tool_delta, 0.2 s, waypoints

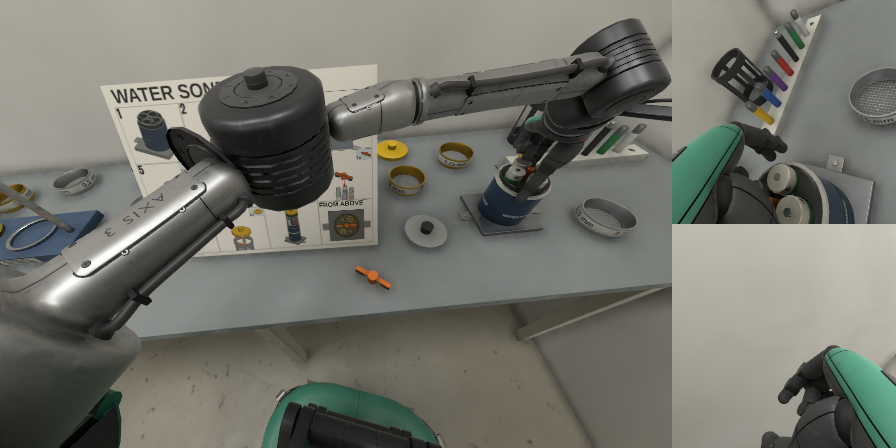R 175 -300 261, 13 82 56, 19 -58 80, 17, tips 15 24 124, 15 70 126, 6 43 74, -10 40 66, -22 39 60. L 339 291 323, -1 100 0, -64 -1 -77, 96, tips 15 11 123, 24 -100 126, 6 -100 125, -10 -40 66, -21 -39 60. Base. Head 13 38. Camera 386, -4 78 62, 100 5 0

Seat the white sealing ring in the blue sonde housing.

R500500500500500500501t500500500i500500500m500500500r500501500l500500500 L500500514499500500484t500489502i500500500m500499501r500500499l500500500 B500501500
